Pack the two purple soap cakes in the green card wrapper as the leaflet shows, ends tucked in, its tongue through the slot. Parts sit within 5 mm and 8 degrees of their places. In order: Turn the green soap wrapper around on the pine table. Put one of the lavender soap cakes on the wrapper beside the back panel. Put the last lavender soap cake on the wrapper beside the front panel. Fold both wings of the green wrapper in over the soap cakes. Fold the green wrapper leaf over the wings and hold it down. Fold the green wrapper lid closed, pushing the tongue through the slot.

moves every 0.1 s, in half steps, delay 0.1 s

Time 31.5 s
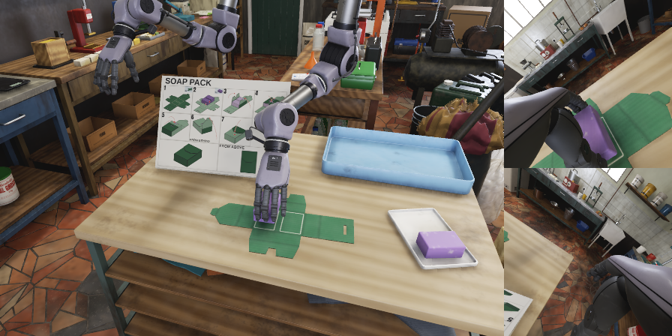C532 R401586511500600500463500407096t515488623i526605624m505606625r484606622l460602603e471566576 L507640430501600500523500597080t515499625i525405626m505404625r485404622l463410609e564570514

hold
hold
Lt503471499r500504500
hold
hold
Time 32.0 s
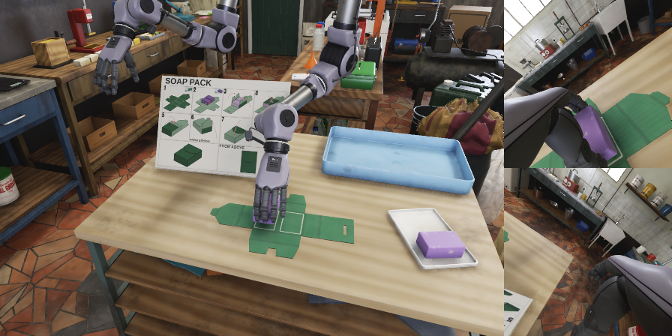C532 R401586511500600500463500407096t515488623i526605624m505606625r484606622l460602603e471566576 L507640430500600500523500597080t515499625i525405626m505404625r485404622l463410609e563570513

L499510502500498500500
L499520504500496500500
L499520504r500505501
L499518502
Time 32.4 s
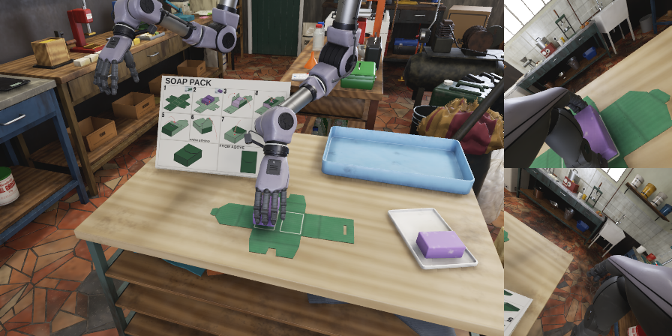C532 R401586511500600500463500407096t515488623i526605624m505606625r484606622l460602603e471566576 L507643430500600500522500598080t516499625i525405626m505404625r485404622l463410609e563570513

L500514500
L501506498
L501502498
hold
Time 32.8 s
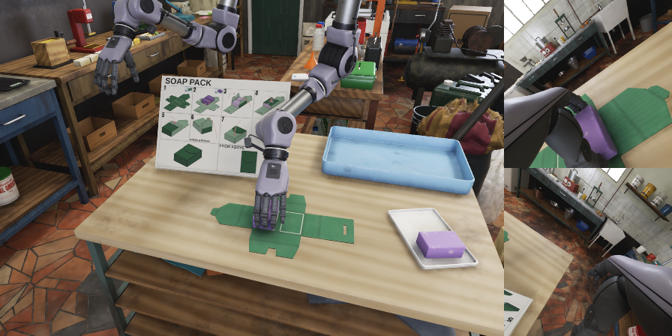C532 R401586511500600500463500407096t515488623i526605624m505606625r484606622l460602603e471566576 L507646430500600500521500598080t516500625i525405626m505405625r485404622l463410609e562570512

hold
Lt500485501i499509501m500504500r500502500
L500500500t500501500i500501500m500501500r500501500
L500498500i500499500m500499500r500499500l500499500
L500496500m500499500
L500486500t500499500i500499500m500498500r500498500l500499499
L504474499500498500500t500500501i500499500l500498499
L518456495500492500500t500504500i500495500m500495500r500495500l499494498
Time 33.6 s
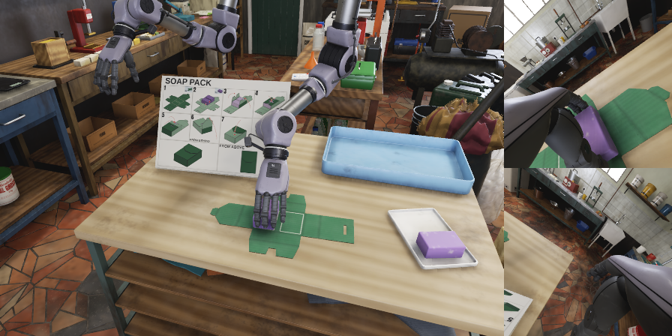C532 R401586511500600500463500407096t515488623i526605624m505606625r484606622l460602603e471566576 L507644430500600500521500598084t516502625i525403626m505403625r485403622l463410609e563570513

L537444488500484500500t500509498i501493499m500492500r499492500l498491496
L567450479500474500500i501494499m500493500
L597464471500460500500m500496500r500496500l499493497
L616480464500442500500
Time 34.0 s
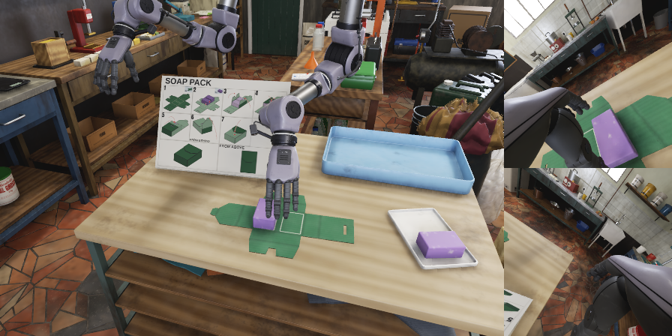C532 R401586511500600500463500407096t515488623i526605624m505606625r484606622l460602603e471566576 L516634428500600500509500600096t516510624i526396625m505395626r484395622l462406607e569570514

L619494461501428498500t500501500l499493497
L619500461501428498500
L621502462499434498500
L625504461499436498500
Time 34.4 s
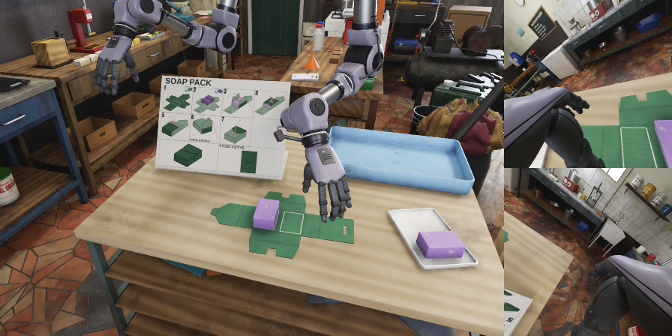C532 R401586511500600500463500407096t515488623i526605624m505606625r484606622l460602603e471566576 L544631419499600500456499590096t515512623i526395625m505394626r484394622l461400604e585568504

L625504461501436498500
L625502461501438498500
L625502461501438498500
L627502461501436498500
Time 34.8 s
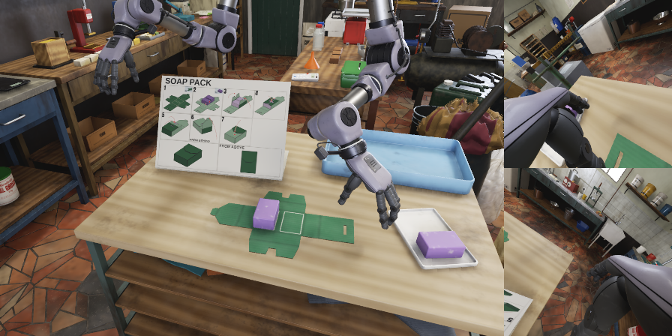C532 R401586511500600500463500407096t515488623i526605624m505606625r484606622l460602603e471566576 L568632411499600500423499564096t515512623i526395625m505394626r484394622l461400604e595564494

L623502460499436498500
L619502461499440498500
L607502466500446500500
L581500475500460500500
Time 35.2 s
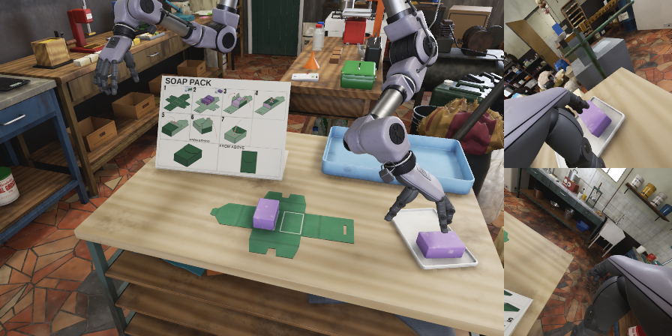C532 R401586511500600500463500407096t515488623i526605624m505606625r484606622l460602603e471566576 L595633403500600500402500522096t515512623i526395625m505394626r484394622l461400604e604556479

L551500484501474498500
L525500495501488498500
L507500498
hold
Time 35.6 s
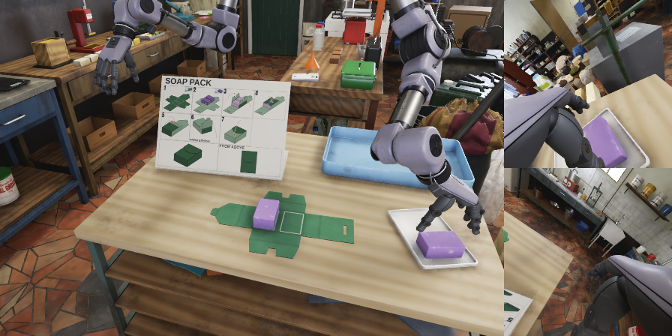C532 R401586511500600500463500407096t515488623i526605624m505606625r484606622l460602603e471566576 L608633399500600500400500499096t515512623i526395625m505394626r484394622l461400604e606552472

L498500499500500500500
hold
L500502500t500499500i500501500m500501499r500501500l500499500
L498520501500498500500
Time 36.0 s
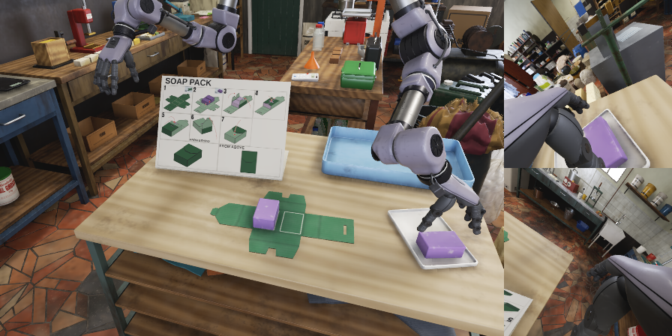C532 R401586511500600500463500407096t515488623i526605624m505606625r484606622l460602603e471566576 L608633399500600500400500499096t515512623i526396625m505394625r484394622l461399604e605553472

L494540500m500501500
L494546500
L498542501
L500534500
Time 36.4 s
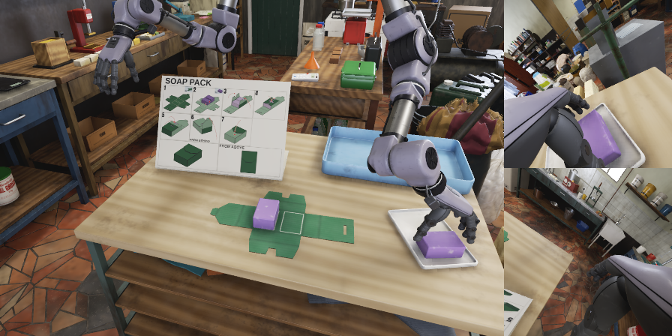C532 R401586511500600500463500407096t515488623i526605624m505606625r484606622l460602603e471566576 L607642399500600500400500498096t515511623i526396625m505395625r484395622l461399604e597556471

L500524500
L499512502
L502504501
hold
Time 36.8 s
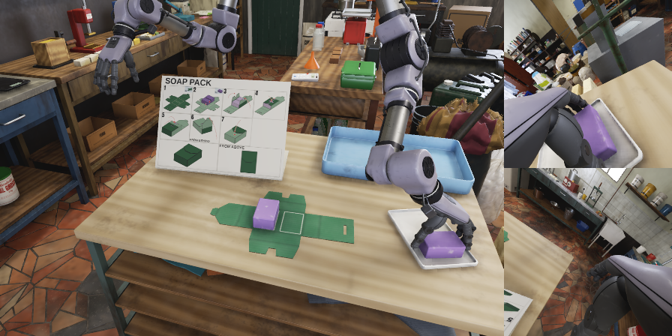C532 R401586511500600500463500407096t515488623i526605624m505606625r484606622l460602603e471566576 L607645399500600500400500498096t515511623i526396625m505395625r484395622l461399604e593557470

hold
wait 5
Lt500492501i499506501m500503500r500502500l500501501
Lt500488501i499510501m500507500r501506500l501504502
Lt499492501i499512501m500510500r501509500l501506503
